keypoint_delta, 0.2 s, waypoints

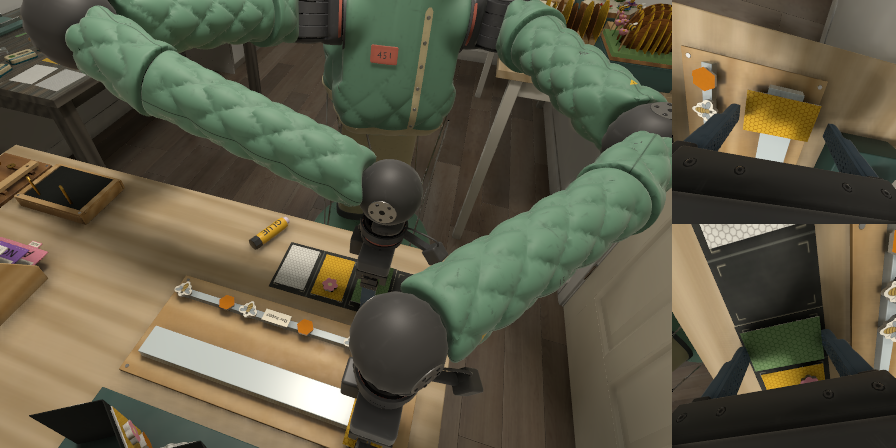R 80 560 387, 0 100 0, -30 0 -95, 89. L 63 538 163, -1 100 0, -31 0 -95, 104. Camera 585, 2 73 68, 100 -3 0

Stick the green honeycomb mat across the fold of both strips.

R500502500496500489502500510 L500502500500501501501500501
